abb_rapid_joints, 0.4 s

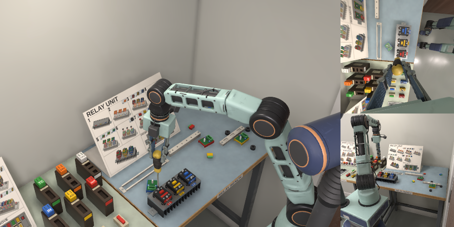R joints -38 23 -16 82 7 75 85, 492 231 276, 0 1 -100, -90 -44 -1, 31. Torso joints 365. Base. Camera -337 883 1382, 58 -49 -65, -62 -78 4
MoveAbsJ [-37.8,22.6,-15.8,82.5,6.8,75.3,85.4], vmax, fine, tool0;
g_MoveTo 30.9;
Set_torso [364.9];
Set_base [0.0,0.0,0.0];

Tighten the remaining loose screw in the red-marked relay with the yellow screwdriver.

MoveAbsJ [-31.3,22.2,-6.8,82.3,3.4,75.8,39.0], vmax, fine, tool0;
g_MoveTo 22.1;
